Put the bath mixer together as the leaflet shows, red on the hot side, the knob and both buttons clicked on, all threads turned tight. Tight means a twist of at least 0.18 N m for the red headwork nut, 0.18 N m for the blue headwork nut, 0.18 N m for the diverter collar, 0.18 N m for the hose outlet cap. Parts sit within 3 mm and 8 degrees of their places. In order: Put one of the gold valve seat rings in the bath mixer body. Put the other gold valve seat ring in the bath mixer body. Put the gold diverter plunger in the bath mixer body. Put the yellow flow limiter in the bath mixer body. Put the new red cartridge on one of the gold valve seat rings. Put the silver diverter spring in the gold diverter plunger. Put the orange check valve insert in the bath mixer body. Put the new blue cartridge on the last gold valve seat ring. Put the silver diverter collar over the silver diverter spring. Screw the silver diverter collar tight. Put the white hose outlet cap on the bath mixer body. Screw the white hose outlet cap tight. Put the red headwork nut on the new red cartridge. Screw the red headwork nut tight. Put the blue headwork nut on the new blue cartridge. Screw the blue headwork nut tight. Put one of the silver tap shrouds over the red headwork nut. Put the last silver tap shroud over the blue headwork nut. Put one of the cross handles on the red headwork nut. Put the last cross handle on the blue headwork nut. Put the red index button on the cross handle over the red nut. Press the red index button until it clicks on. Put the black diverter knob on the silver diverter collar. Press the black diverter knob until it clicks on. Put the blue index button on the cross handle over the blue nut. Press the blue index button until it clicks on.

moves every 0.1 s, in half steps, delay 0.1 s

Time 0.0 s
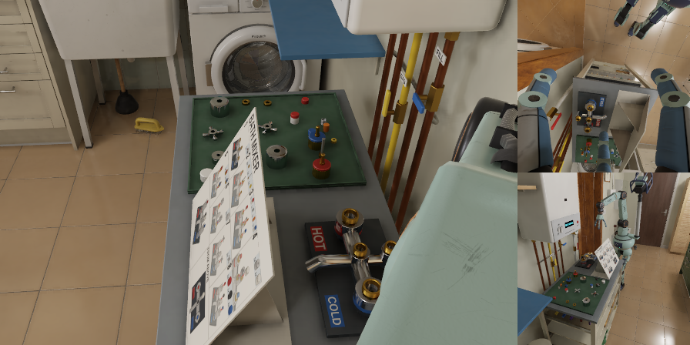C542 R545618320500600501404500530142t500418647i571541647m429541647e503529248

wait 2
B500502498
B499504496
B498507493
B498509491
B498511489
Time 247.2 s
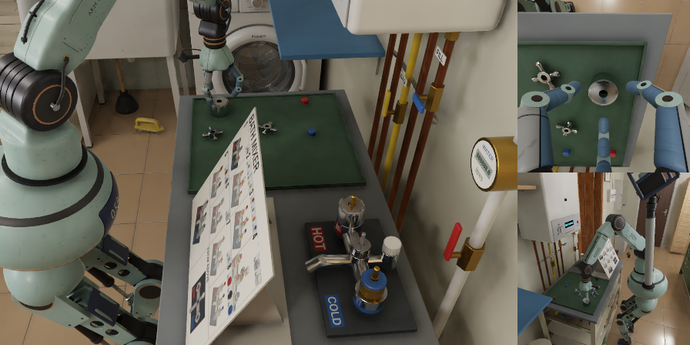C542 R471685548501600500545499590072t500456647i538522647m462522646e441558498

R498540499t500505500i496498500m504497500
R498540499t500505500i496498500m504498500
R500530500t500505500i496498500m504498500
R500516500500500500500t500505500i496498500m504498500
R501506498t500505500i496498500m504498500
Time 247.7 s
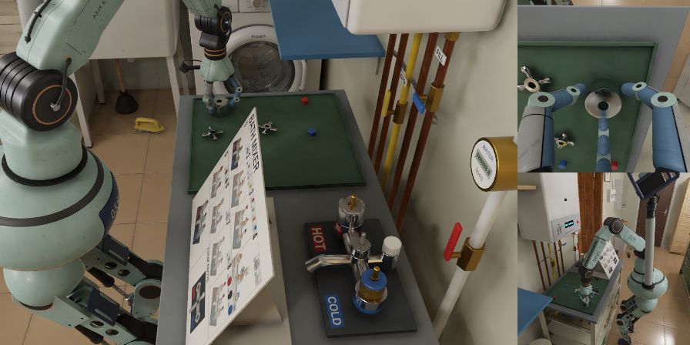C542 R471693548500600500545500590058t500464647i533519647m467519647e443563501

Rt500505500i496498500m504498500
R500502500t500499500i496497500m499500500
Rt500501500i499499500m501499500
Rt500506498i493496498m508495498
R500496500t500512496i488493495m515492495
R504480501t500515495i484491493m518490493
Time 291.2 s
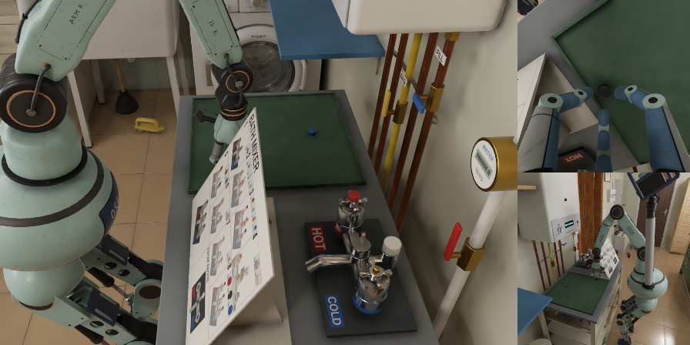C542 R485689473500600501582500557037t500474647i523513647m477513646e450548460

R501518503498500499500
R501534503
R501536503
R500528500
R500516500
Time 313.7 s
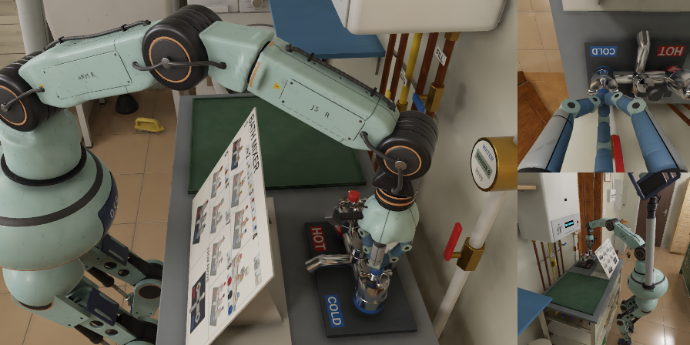C542 R550663381500600500545500590000t500494646i506504646m494504646e473583415

R486450517t500465501i535520501m466520501
R475430529t500471499
R469424539i515508499
R466424542i506503499m494503499
R467428541500500500500
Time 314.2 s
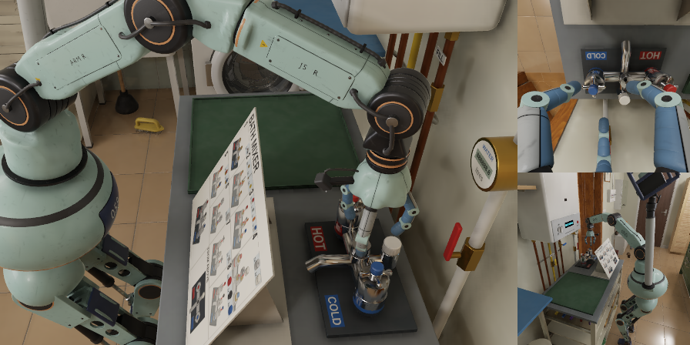C542 R544648387500600500545500589077t500453647i540523647m460523647e467570420

R472440534
R480456525
R491478513
R498494503
hold
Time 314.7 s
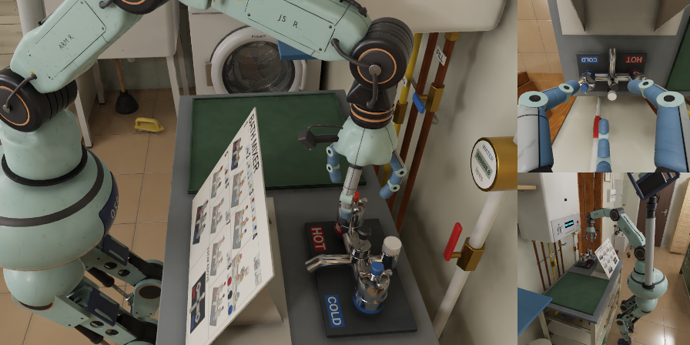C542 R539636394501600500545500589080t500452646i542524647m458524647e459558425

hold
hold
hold
hold
hold
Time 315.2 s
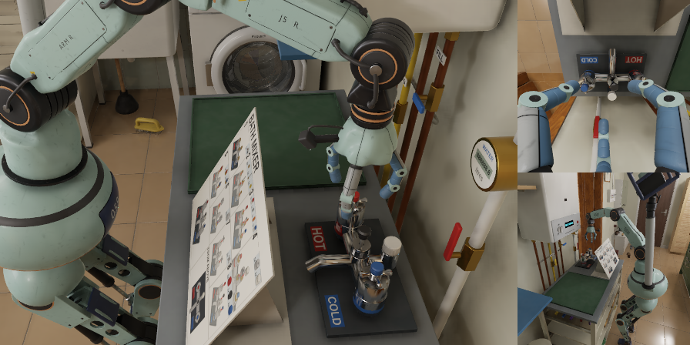C542 R539636394500600500545500589080t500452646i542524647m458524647e459558425

hold
hold
hold
hold
hold
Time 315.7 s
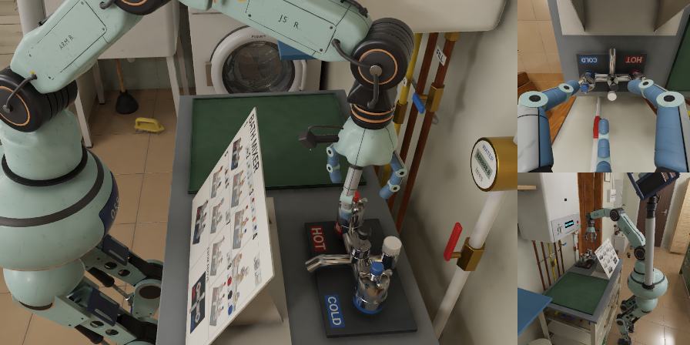C542 R539636394500600500545500589080t500452646i542524647m458524647e459558425

done
